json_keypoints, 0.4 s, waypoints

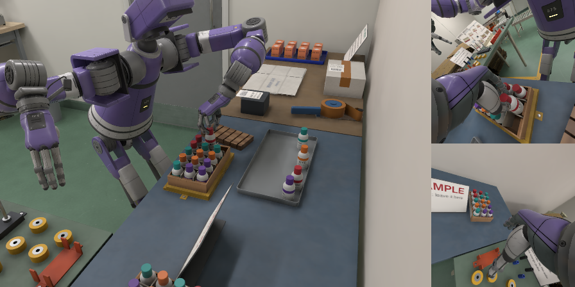R 330 -540 274, 0 0 -100, 86 -50 0, 96, tips 15 -12 123, 21 106 124, 4 106 125, -13 107 122. L 362 5 131, 1 -1 -100, 50 87 -1, 16, tips 16 -30 124, 24 -62 125, 6 -61 126, -10 -43 56. Base. Camera 1017 -839 741, -51 68 -53, 81 59 -2
{"right": {"points": [330.0, -539.2, 393.6, 279.8, -510.6, 273.5, 380.1, -568.9, 273.7], "thumb": [15.0, -12.0, 123.1], "index": [21.1, 105.6, 124.2], "middle": [4.0, 106.3, 125.3], "ring": [-12.5, 106.7, 121.6]}, "left": {"points": [360.2, 7.2, 251.2, 371.0, 21.2, 131.2, 352.7, -10.3, 131.4], "thumb": [15.9, -30.1, 124.4], "index": [24.2, -61.9, 125.4], "middle": [5.6, -61.1, 125.5], "ring": [-9.8, -42.7, 56.1]}, "base": [0.0, 0.0, 0.000]}

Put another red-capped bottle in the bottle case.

{"right": {"points": [330.7, -539.8, 393.6, 280.6, -510.7, 273.6, 381.2, -568.4, 273.6]}, "left": {"points": [359.6, 5.8, 214.8, 366.2, 14.1, 94.8, 355.4, -4.5, 94.8], "thumb": [16.1, -40.5, 121.5], "index": [23.2, -56.9, 123.3], "middle": [5.5, -55.3, 123.4], "ring": [-9.8, -41.9, 55.8]}, "base": [0.2, 0.3, 0.000]}
